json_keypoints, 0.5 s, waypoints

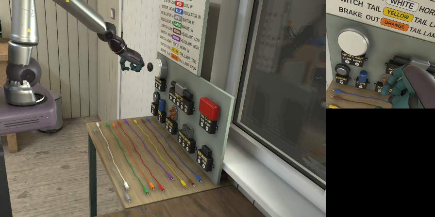R 512 75 334, 12 35 -93, 95 -31 1, 9, tips 18 30 107, 18 64 108, 6 44 75, -10 40 66, -21 39 60. Base. Camera -78 -1161 742, 49 78 -39, 86 -50 7
{"arm": {"points": [496.9, 33.0, 445.7, 498.0, 79.2, 334.0, 525.9, 70.1, 334.4], "thumb": [17.6, 29.8, 106.6], "index": [17.8, 64.3, 107.6], "middle": [6.4, 43.8, 74.6], "ring": [-9.7, 40.2, 66.3], "little": [-21.4, 39.4, 59.6]}, "base": [0.0, 0.0, 0.000]}

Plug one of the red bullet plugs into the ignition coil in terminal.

{"arm": {"points": [429.7, -95.2, 332.1, 477.7, -52.6, 229.6, 491.9, -77.9, 229.9], "thumb": [17.7, 29.6, 106.7], "index": [18.0, 64.0, 107.8], "middle": [6.3, 43.5, 74.9], "ring": [-9.7, 40.2, 66.8], "little": [-21.5, 39.5, 58.9]}, "base": [-0.1, -0.2, 0.000]}
